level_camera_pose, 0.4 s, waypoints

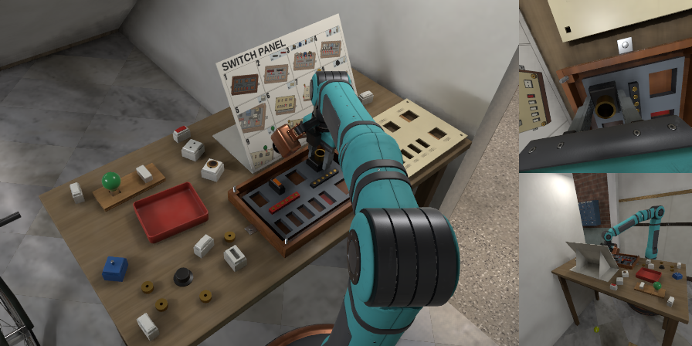R 172 833 847, 0 100 0, 63 0 -78, 43. Base. Camera 1710, 1 72 69, 100 -2 0
R543708462500600500563500422043 B500500500

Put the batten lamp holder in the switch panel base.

R543708462500600500563500422057
